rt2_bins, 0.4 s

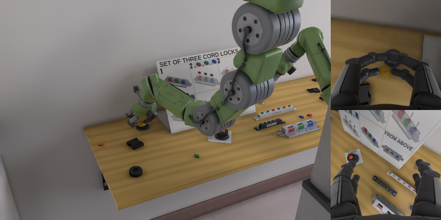R 523 -134 188, 44 39 -81, 67 -75 0, 126, tips 18 -74 147, 18 74 147, -18 74 147, -18 -74 147. L 636 364 47, 53 10 -84, 19 -98 1, 0, tips 18 9 130, 18 -4 130, -18 -21 130, -18 19 131. Base. Camera -571 665 801, 82 -28 -50, -33 -94 -1

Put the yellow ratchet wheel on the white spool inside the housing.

0 128 128 128 128 128 128 0 128 128 128 128 128 128 128 128 128 128 128 128 147 121 117 129 125 139 255 128 128 128 128 128 128 128 128 128 128 128 128 128 128 128
